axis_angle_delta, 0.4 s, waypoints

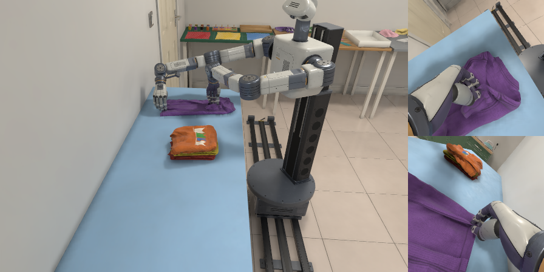R 707 -253 25, -1 18 -98, 34 92 17, 0, tips 16 44 122, 21 57 126, 4 55 124, -12 51 121, -27 53 109. L 404 -192 35, 1 37 -93, 26 90 36, 0, tips 15 -42 122, 21 -57 125, 4 -55 124, -13 -53 121, -28 -55 109. Base. Camera 1037 1223 816, -30 -78 -55, -93 36 1

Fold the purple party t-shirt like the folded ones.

right position: 0.0 -0.1 -0.1; rotation: 0.79 -0.25 0.56 0.4; thumb: 0.0 0.8 -0.3; index: -0.1 -0.9 -0.3; middle: 0.0 -0.2 -0.1; ring: 0.0 0.1 0.0; little: 0.0 0.0 0.0
left position: 0.0 -0.1 -0.2; rotation: -0.78 -0.37 -0.51 0.1; thumb: 0.1 -0.8 -0.3; index: -0.1 0.6 -0.2; middle: 0.0 0.1 -0.1; ring: 0.0 0.0 0.0; little: 0.0 0.0 0.0
base: 0.0 0.0 0.0
